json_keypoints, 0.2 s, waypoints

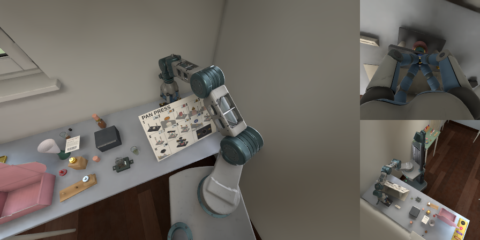R 634 159 919, 0 0 -100, -24 -97 0, 12, tips 0 -16 155, 15 0 155, 0 15 155, -16 0 155. Base. Head -6 54. Camera 11 156 1555, 58 -6 -81, -10 -100 0
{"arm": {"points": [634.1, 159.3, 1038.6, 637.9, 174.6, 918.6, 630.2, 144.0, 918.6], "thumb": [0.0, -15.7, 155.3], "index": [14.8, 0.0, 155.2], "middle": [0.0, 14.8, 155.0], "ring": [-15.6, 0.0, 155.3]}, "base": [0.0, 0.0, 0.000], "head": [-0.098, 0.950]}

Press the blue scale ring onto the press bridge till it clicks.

{"arm": {"points": [633.4, 158.7, 1024.5, 635.3, 168.1, 904.5, 630.5, 148.7, 904.5], "thumb": [0.0, -12.7, 153.3], "index": [7.1, 0.0, 151.4], "middle": [0.0, 8.5, 152.0], "ring": [-7.9, 0.0, 151.4]}}
